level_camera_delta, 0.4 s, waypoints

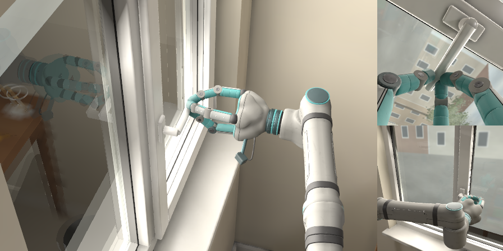R 6 1012 1117, -96 0 30, 0 -100 0, 6, tips 0 -20 178, 7 6 178, -6 6 179. Camera 2437, 0 69 72, 100 1 0

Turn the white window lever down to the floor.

R495529501489501503494t500505498i493494495m508493494
